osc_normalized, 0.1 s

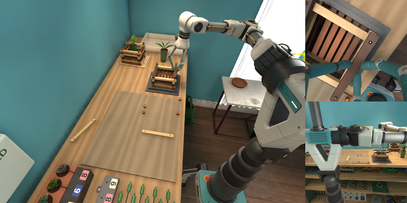R 383 -497 124, 8 7 -99, -99 7 -7, 17, tips 0 -17 199, 11 9 198, -11 9 198. Base. Camera 461 407 721, 5 -70 -71, -99 -10 3

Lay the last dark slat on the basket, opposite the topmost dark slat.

[0.003, 0.004, -0.020, 0.000, 0.000, 0.000, 0.98, 0.000, 0.000, 0.000, 0.000, 0.000, 0.000, 0.000, 0.000, 0.000, 0.000, 0.000, 0.000]
